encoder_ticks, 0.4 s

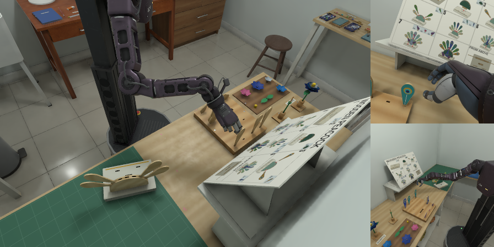R joints 11 43 0 96 12 -62 70, 535 -430 161, 42 9 -90, 56 -81 17, 24, tips 13 21 104, 20 58 105, 5 58 105, -9 34 55, -18 33 50. Torso joints 791. Base. Camera 370 -958 791, -2 63 -78, 99 13 8
2168,2535,2043,3135,2187,1339,2841,24,13,21,104,20,58,105,5,58,105,-9,34,55,-18,33,50,791,0,0,2048

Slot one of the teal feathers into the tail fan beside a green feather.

2238,2465,1988,3005,2155,1450,2819,25,13,21,104,20,58,105,5,58,105,-9,34,55,-17,33,50,791,0,0,2048
